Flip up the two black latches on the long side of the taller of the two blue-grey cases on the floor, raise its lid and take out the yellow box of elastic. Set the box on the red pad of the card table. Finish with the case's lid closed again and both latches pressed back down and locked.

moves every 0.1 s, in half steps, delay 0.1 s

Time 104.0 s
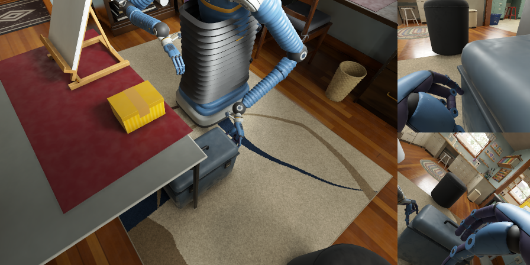C554 R479718516520594472543466416044t515512644i523571642m506571642r489572637e390698650 L550809446447573458438501579072t513519641i515399642m499465580r488468571e653714551

L407500445495496509500
L406500442495496506500
L408500441495498506500t506498501
L410500438493498507500
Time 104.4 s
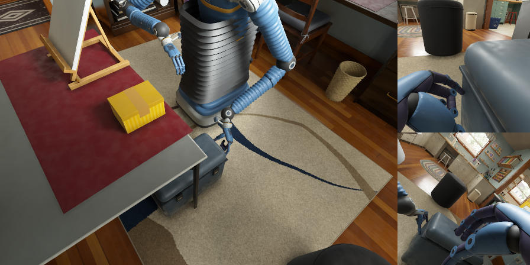C554 R479718516520594472543466416044t515512644i523571642m506571642r489572637e390699649 L534809436445570455437501578072t514519641i515399642m499465580r488468571e639726544

L413500438493500507500
L412498436496500507500i502501500
L413498435496500507500
L413498435493500507500t504498500
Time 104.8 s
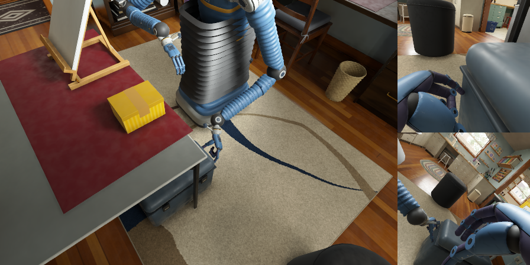C554 R479718516520594472543466416044t515512644i523571642m506571642r489572637e390699649 L516809423442566452437500577071t516518641i516399642m499465580r488468571e625735534

L415500434493500507500
L415500434495500506500
L416498432495502506500i501502500
L417498431495502506500
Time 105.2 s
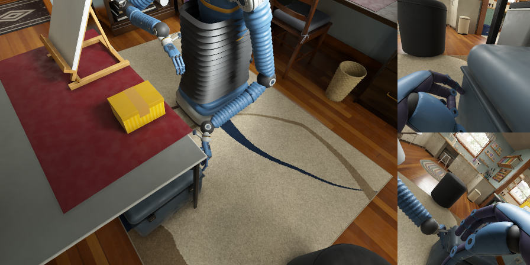C554 R479718516520594472543466416044t515512644i523571642m506571642r489572637e390699649 L499809409439561450437501578071t516518641i516398642m499465580r488468571e610741524

L419500429496502507500
L420500430496502507500t502499501i501502501
L426500436495502506500
L432500444495502506500t502499500
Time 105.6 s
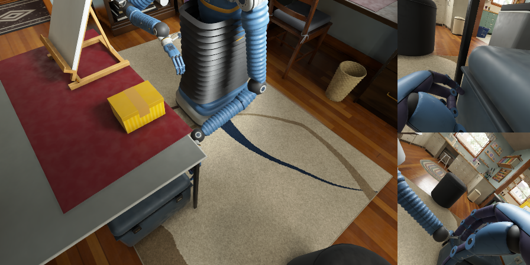C554 R479718516520594472543466416044t515512644i523571642m506571642r489572637e390699649 L483809395436557449438501579070t516518642i515400642m499465580r488468571e594745513

L444500455
L457498464499502504500t501499500
L473498479
L487498491
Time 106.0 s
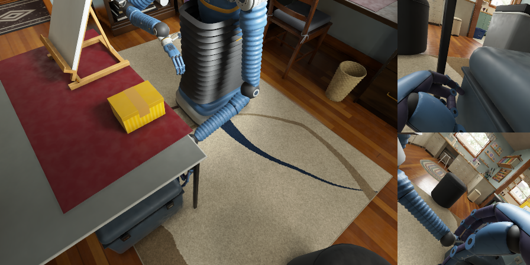C554 R479718516520594472543466416044t515512644i523571642m506571642r489572637e390699650 L475809388434555449439500579070t515518641i514400642m499465580r488468571e586745507

hold
hold
hold
L496500499t501500500
L506496505i502501500
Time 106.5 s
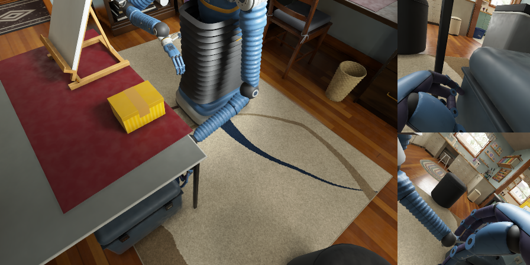C554 R479718516520594472543466416044t515512644i523571642m506571642r489572637e390699650 L474809388434555449439500579070t515518641i515399642m499465580r488468571e585745507

L537488525
L570480545
L583476554t499501500i499499500
L583474551
